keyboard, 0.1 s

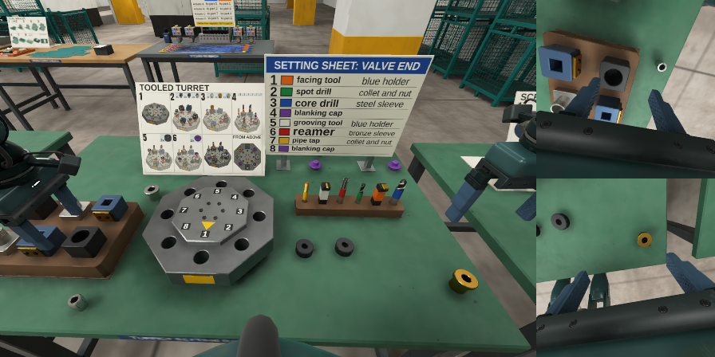R 360 282 248, 0 100 0, 100 0 3, 110. L -394 349 275, 0 100 0, -3 0 -100, 70. Base. Head -2 40. Camera 506, 0 64 76, 100 0 0

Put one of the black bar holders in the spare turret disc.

L> a1 f3 w2
